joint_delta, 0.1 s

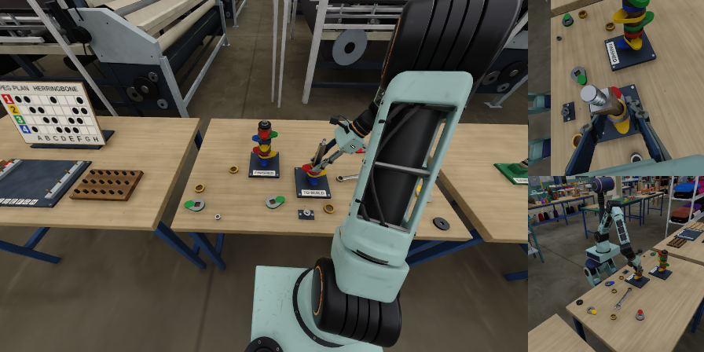R joints 9 33 -18 102 40 68 -137, 487 -47 965, -1 50 -87, 100 1 -1, 41. Torso joints 358. Base. Camera -4 139 1488, 62 3 -78, 5 -100 0

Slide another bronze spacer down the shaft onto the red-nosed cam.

R501502501501501497499496 B500500500
